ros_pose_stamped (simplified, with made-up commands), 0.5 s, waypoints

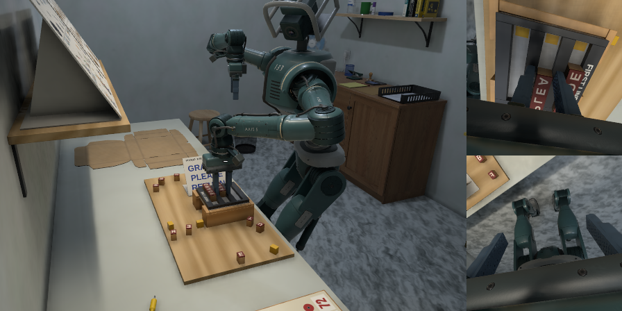R 272 -50 289, 0 0 -100, 0 -100 0, 110. L 340 382 87, 0 1 -100, 95 30 0, 27. Base. Camera 386 1398 628, -7 -92 -39, -100 7 1
right_pose: {position: {x: 0.2725, y: -0.0496, z: 0.2895}, orientation: {x: -1.000, y: 0.000, z: 0.000, w: 0.000}}
right_gripper: {position: 0.1100}
left_pose: {position: {x: 0.3402, y: 0.3821, z: 0.0867}, orientation: {x: -0.592, y: -0.806, z: -0.002, w: 0.003}}
left_gripper: {position: 0.0267}
base: {forward: 0.0000, left: 0.0000, turn_left: 0.000}

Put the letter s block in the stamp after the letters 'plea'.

right_pose: {position: {x: 0.2722, y: -0.0498, z: 0.2897}, orientation: {x: -1.000, y: 0.000, z: 0.000, w: 0.000}}
left_pose: {position: {x: 0.3444, y: 0.3754, z: 0.1252}, orientation: {x: -0.556, y: -0.831, z: -0.002, w: 0.003}}
